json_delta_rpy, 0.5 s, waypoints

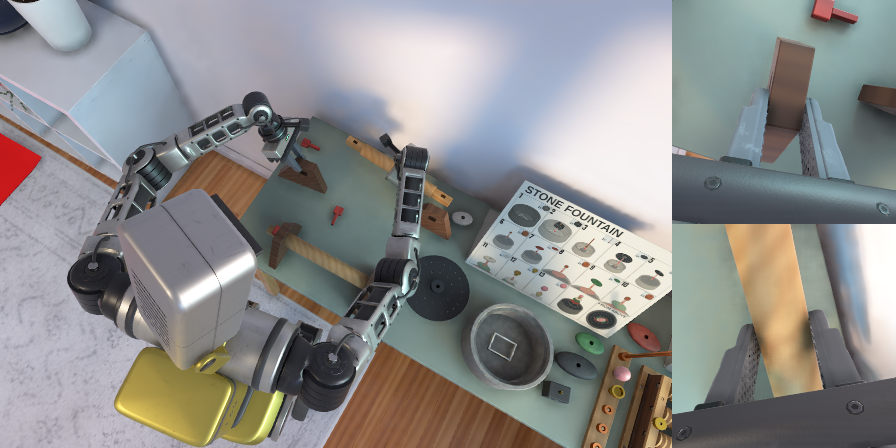R 652 -212 65, 33 13 -94, 93 -23 29, 37. L 530 44 142, -1 -45 -89, -100 -2 3, 24. Base. Camera 47 -218 1141, 33 10 -94, 36 -93 3

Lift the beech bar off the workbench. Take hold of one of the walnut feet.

{"right": {"position": {"x": -38.1, "y": -19.3, "z": 100.0}, "rotation": {"roll": -0.1, "pitch": -0.1, "yaw": -2.6}, "grip": 0.00}, "left": {"position": {"x": 26.6, "y": 4.0, "z": 8.7}, "rotation": {"roll": 2.3, "pitch": -1.9, "yaw": 29.9}, "grip": 0.00}, "base": {"forward": -0.2, "left": 0.0, "turn_left": 0.0}}
